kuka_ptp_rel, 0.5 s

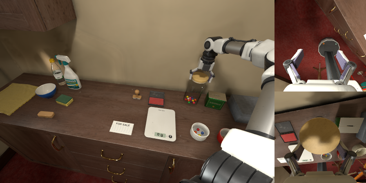R joints 159 68 71 -62 -77 34, 438 -718 196, 0 1 -100, -79 -62 0, 95. L joints 151 0 93 0 -58 0, 564 247 308, 0 0 -100, 0 -100 0, 96. Torso joints 692. Camera 125 -51 663, 62 -42 -66, -56 -83 0

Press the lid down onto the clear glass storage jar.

R: PTP_REL {A1 0.58, A2 0.21, A3 0.67, A4 -0.51, A5 -0.18, A6 0.62}
R: GRIP(85.1)
